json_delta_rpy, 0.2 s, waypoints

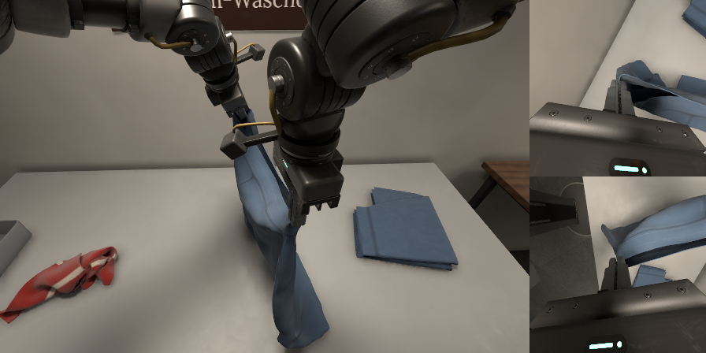R 377 -49 405, 0 0 -100, 96 27 0, 2. L 702 57 403, 48 -20 -85, -85 -35 -40, 2. Base. Head 0 42. Camera 134 -1 705, 74 0 -67, 0 -100 0

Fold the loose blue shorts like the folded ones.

{"right": {"position": {"x": 10.5, "y": 17.2, "z": -20.4}, "rotation": {"roll": 0.1, "pitch": -0.1, "yaw": 0.0}, "grip": 0.00}, "left": {"position": {"x": 10.4, "y": 17.5, "z": -20.0}, "rotation": {"roll": 0.9, "pitch": -0.4, "yaw": 0.0}, "grip": 0.01}}
